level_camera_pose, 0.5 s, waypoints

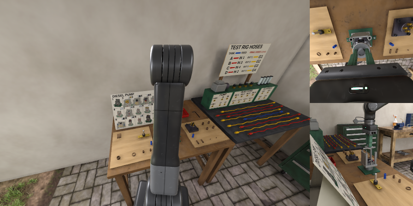R 122 526 560, 0 100 0, 97 0 25, 23. Base. Camera 700, 0 55 84, 100 0 0
R531631390500600500597500525023 B500500500

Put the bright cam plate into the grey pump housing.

R530639390500600500597500525000
